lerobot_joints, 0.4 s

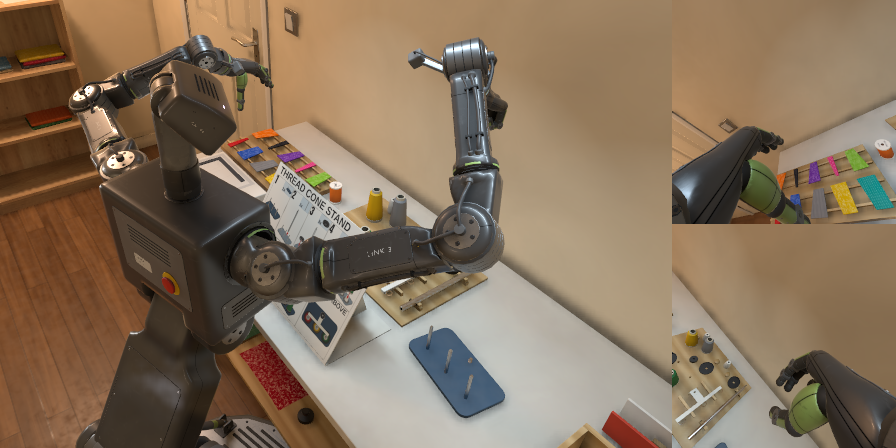R joints 136 57 -92 90 95 -94 32, 469 -316 477, 1 -1 -100, 100 3 1, 28, tips 15 25 125, 24 68 125, 6 68 125, -10 40 66, -21 39 60. L joints 101 73 -79 104 71 -65 33, 543 371 330, 26 0 -96, -96 1 -26, 96, tips 15 12 123, 21 -106 124, 4 -106 125, -13 -107 122, -28 -104 102. Torso joints 454. Base. Camera -447 -720 1008, 62 49 -61, 64 -77 2
{"right_j1.pos": 135.7, "right_j2.pos": 57.3, "right_j3.pos": -92.2, "right_j4.pos": 90.3, "right_j5.pos": 94.8, "right_j6.pos": -94.0, "right_j7.pos": 31.7, "right_grip.pos": 29, "right_thumb_x.pos": 15.1, "right_thumb_y.pos": 25.3, "right_thumb_z.pos": 124.5, "right_index_x.pos": 23.7, "right_index_y.pos": 68.4, "right_index_z.pos": 125.3, "right_middle_x.pos": 6.0, "right_middle_y.pos": 68.4, "right_middle_z.pos": 125.3, "right_ring_x.pos": -9.9, "right_ring_y.pos": 40.0, "right_ring_z.pos": 66.4, "right_little_x.pos": -21.3, "right_little_y.pos": 39.1, "right_little_z.pos": 60.0, "left_j1.pos": 101.3, "left_j2.pos": 73.3, "left_j3.pos": -78.9, "left_j4.pos": 103.9, "left_j5.pos": 71.2, "left_j6.pos": -65.4, "left_j7.pos": 33.3, "left_grip.pos": 100, "left_thumb_x.pos": 15.1, "left_thumb_y.pos": 12.0, "left_thumb_z.pos": 123.1, "left_index_x.pos": 21.1, "left_index_y.pos": -105.7, "left_index_z.pos": 124.2, "left_middle_x.pos": 4.0, "left_middle_y.pos": -106.2, "left_middle_z.pos": 125.3, "left_ring_x.pos": -12.5, "left_ring_y.pos": -106.9, "left_ring_z.pos": 121.5, "left_little_x.pos": -28.1, "left_little_y.pos": -104.4, "left_little_z.pos": 102.2, "t1.pos": 453.5, "forward.pos": 0.0, "left.pos": 0.0, "turn_left.pos": 0.0}

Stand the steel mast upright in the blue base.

{"right_j1.pos": 135.9, "right_j2.pos": 57.2, "right_j3.pos": -92.5, "right_j4.pos": 89.8, "right_j5.pos": 94.8, "right_j6.pos": -95.3, "right_j7.pos": 32.7, "right_grip.pos": 29, "right_thumb_x.pos": 15.0, "right_thumb_y.pos": 25.1, "right_thumb_z.pos": 124.5, "right_index_x.pos": 23.7, "right_index_y.pos": 68.3, "right_index_z.pos": 125.0, "right_middle_x.pos": 6.0, "right_middle_y.pos": 68.4, "right_middle_z.pos": 125.3, "right_ring_x.pos": -10.0, "right_ring_y.pos": 39.5, "right_ring_z.pos": 66.2, "right_little_x.pos": -21.5, "right_little_y.pos": 39.1, "right_little_z.pos": 59.9, "left_j1.pos": 101.3, "left_j2.pos": 73.3, "left_j3.pos": -78.9, "left_j4.pos": 103.9, "left_j5.pos": 71.2, "left_j6.pos": -65.4, "left_j7.pos": 33.3, "left_grip.pos": 100, "left_thumb_x.pos": 15.1, "left_thumb_y.pos": 12.0, "left_thumb_z.pos": 123.1, "left_index_x.pos": 21.1, "left_index_y.pos": -105.6, "left_index_z.pos": 124.2, "left_middle_x.pos": 4.0, "left_middle_y.pos": -106.2, "left_middle_z.pos": 125.3, "left_ring_x.pos": -12.5, "left_ring_y.pos": -106.9, "left_ring_z.pos": 121.5, "left_little_x.pos": -28.1, "left_little_y.pos": -104.4, "left_little_z.pos": 102.2, "t1.pos": 453.6, "forward.pos": 0.1, "left.pos": 0.2, "turn_left.pos": 0.0}
